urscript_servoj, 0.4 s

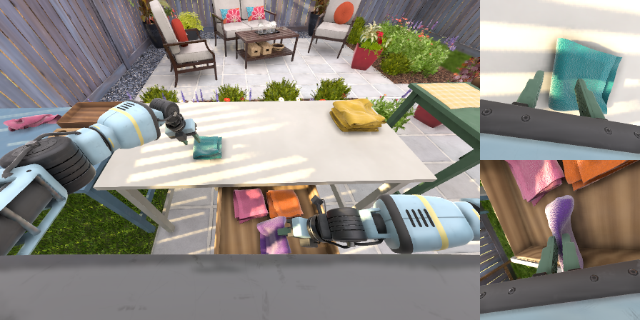R joints 91 57 -119 130 -140 34 93, 310 -145 785, 14 51 -85, 1 -86 -52, 9. L joints 94 25 -85 52 -99 60 31, 686 216 840, 27 -17 -95, 5 -98 19, 50. Torso joints 453. Base. Head 0 52. Camera 161 0 1362, 62 0 -78, 0 -100 0
servoj([1.5960, 1.0015, -2.0751, 2.2647, -2.4412, 0.5848, 1.6222]) # right
rq_move(233) # right
servoj([1.6460, 0.4295, -1.4896, 0.9035, -1.7267, 1.0551, 0.5487]) # left
rq_move(140) # left
set_torso([0.453])
set_base([0.000, 0.000, 0.0000])
set_head([-0.0013, 0.8990])

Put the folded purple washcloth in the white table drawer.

servoj([1.6067, 1.0250, -2.1103, 2.2413, -2.4346, 0.5646, 1.5846]) # right
rq_move(237) # right
set_head([0.0013, 0.8983])
